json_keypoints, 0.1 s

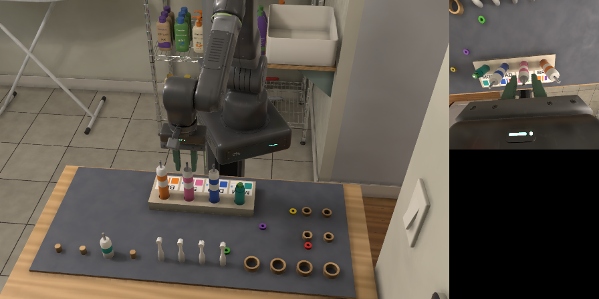R 359 -283 166, 0 0 -100, -43 -90 0, 30. Base. Camera 1273 -495 1026, -72 25 -65, 33 94 0
{"arm": {"points": [358.8, -282.7, 285.7, 369.8, -260.3, 165.6, 348.1, -305.8, 165.7]}, "base": [0.0, 0.0, 0.000]}

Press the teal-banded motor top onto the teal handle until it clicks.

{"arm": {"points": [379.0, -310.4, 298.9, 390.0, -288.0, 178.8, 368.3, -333.5, 178.9]}, "base": [0.1, -0.2, 0.000]}
